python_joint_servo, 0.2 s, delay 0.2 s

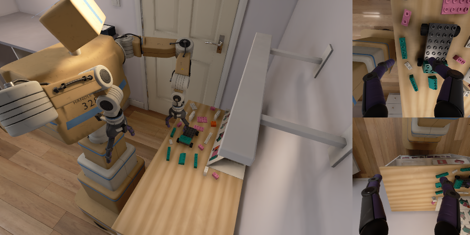R joints 126 15 -100 124 -70 27 111, 283 -122 1043, 0 0 -100, 0 100 0, 126, tips 0 -74 146, 0 74 147. L joints 94 30 -111 107 -70 -4 -7, 358 229 855, 1 0 -100, 99 13 1, 76, tips 0 46 146, 0 -46 147. Torso joints 516. Base. Camera 660 -455 1660, -29 65 -70, 89 45 5
right.servo_j([2.196, 0.259, -1.746, 2.167, -1.216, 0.475, 1.942])
right.gripper.move(0.126)
right.move_thumb(0.000, -0.074, 0.146)
right.move_index(0.000, 0.074, 0.147)
left.servo_j([1.633, 0.531, -1.942, 1.874, -1.223, -0.076, -0.115])
left.gripper.move(0.076)
left.move_thumb(0.000, 0.046, 0.146)
left.move_index(0.000, -0.046, 0.147)
torso.move(0.516)
base.move(0.000, 0.000, 0.000)

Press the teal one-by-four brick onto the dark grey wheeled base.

right.servo_j([2.196, 0.258, -1.747, 2.166, -1.217, 0.474, 1.941])
left.servo_j([1.608, 0.577, -1.949, 1.970, -1.226, -0.129, -0.037])
left.gripper.move(0.075)
